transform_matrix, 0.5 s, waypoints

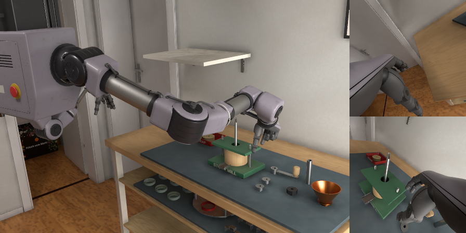R 486 -568 147, 1 26 -97, 99 12 4, 64, tips 15 7 125, 24 86 126, 5 86 125, -11 40 66, -27 38 59. L 556 282 150, 0 0 -100, -100 0 0, 96, tips 15 12 123, 26 -105 124, 5 -106 125, -16 -106 122, -40 -102 103. Base. Camera -636 -1012 641, 77 55 -30, 57 -82 -5
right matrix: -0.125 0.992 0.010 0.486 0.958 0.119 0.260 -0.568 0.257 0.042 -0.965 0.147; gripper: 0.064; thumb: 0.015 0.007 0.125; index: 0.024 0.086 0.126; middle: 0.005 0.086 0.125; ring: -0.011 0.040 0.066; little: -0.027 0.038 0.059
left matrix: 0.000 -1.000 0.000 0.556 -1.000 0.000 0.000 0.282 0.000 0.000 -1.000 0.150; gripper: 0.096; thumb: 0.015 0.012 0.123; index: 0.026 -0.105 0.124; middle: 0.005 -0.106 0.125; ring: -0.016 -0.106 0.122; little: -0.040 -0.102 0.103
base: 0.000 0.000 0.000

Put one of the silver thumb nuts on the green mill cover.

right matrix: -0.424 0.906 -0.018 0.475 0.897 0.422 0.127 -0.592 0.123 0.038 -0.992 0.107; gripper: 0.047; thumb: 0.015 0.014 0.125; index: 0.023 0.077 0.126; middle: 0.005 0.079 0.125; ring: -0.011 0.040 0.067
left matrix: 0.001 -1.000 0.000 0.556 -1.000 -0.001 0.000 0.281 0.000 0.000 -1.000 0.150
